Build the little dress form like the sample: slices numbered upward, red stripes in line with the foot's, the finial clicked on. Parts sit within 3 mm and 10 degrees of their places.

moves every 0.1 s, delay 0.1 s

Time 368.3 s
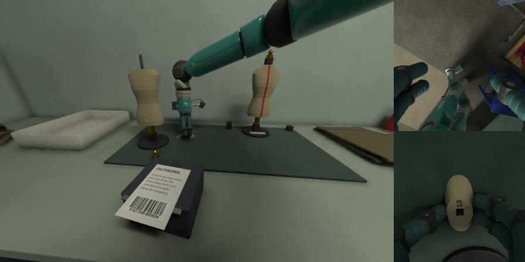C524 R488557381500600500521500402028t500477646i512523647m488523646e550474348 L393499156500600500456500590073t500546645i512456647m488456647e444451102 E448524

Rt500509497i500494498m500495498
Rt500515495i500490497m500491497
Rt500515495i500490497m500490497
R500497500i500489497m500489497
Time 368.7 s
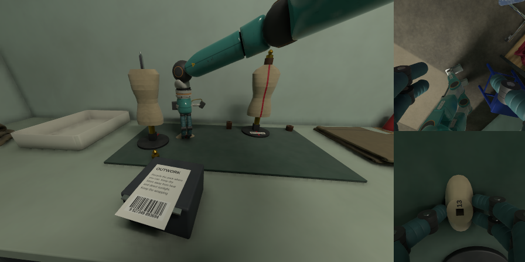C524 R488557381500600500521500402026t500479645i512522646m488522646e550474348 L393499156500600500456500590073t500546645i512456647m488456647e444451102 E448524

R499482501500498499500t500514495
R497465503500495499500
R491455507500486500500
R486456510499476500500
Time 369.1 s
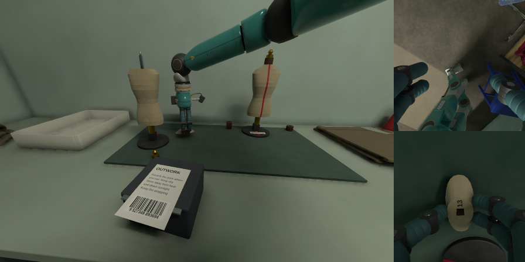C524 R487547382500600501527500404026t500479645i512522646m488522646e550469348 L393499156500600500456500590073t500546645i512456647m488456647e444451102 E448524

R484458511500471500500
R485462509500470500500
R488464507500470499500
R490465505500470499500
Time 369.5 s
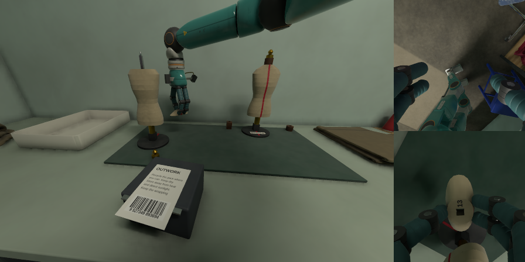C524 R481530386500600500564500423026t500479645i512522646m488522646e543464348 L393499156500600500456500590073t500546645i512456647m488456647e444451102 E448524

R491466503500470500500
R492467501500470500500
R492468500500470500500
R492469500500470500500
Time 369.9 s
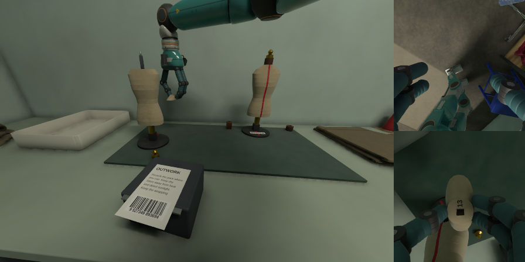C524 R477515387500600500591500459026t500479645i512522646m488522646e539459347 L393499156500600500456500590073t500546645i512456647m488456647e444451102 E448524

R493469499500470500500
R494469498501470499500
R495470497501470499500
R495471496500470500500
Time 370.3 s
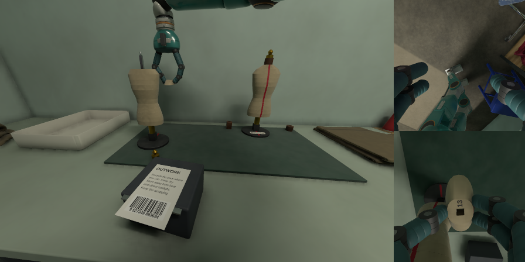C524 R474502387500600501600500502026t500479645i512522646m488522646e535454345 L393499156500600500456500590073t500546645i512456647m488456647e444451102 E448524

R496471496499470500500
R496471496500470500500
R496472496500470500500
R495472495500470499500
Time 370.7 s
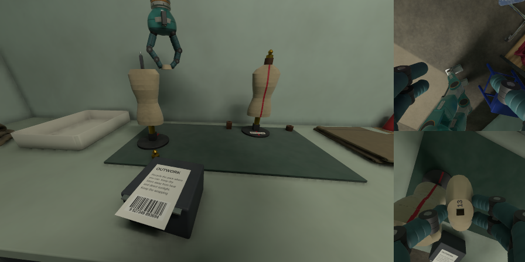C524 R473490385500600500589500545026t500479645i512522646m488522646e531449344 L393499156500600500456500590073t500546645i512456647m488456647e444451102 E448524

R495473494500470499500
R493476493500470500500
R489481489500470500500
R485488484500470499500
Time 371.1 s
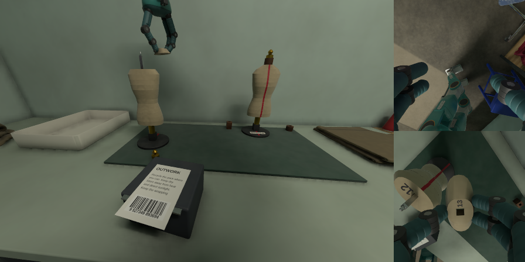C524 R470479382500600500561500579026t500479645i512522646m488522646e527444341 L393499156500600500456500590073t500546645i512456647m488456647e444451102 E448524

R479497477500470499500
R475504473500472500500
R478506476500477500500
R484504483499483500500
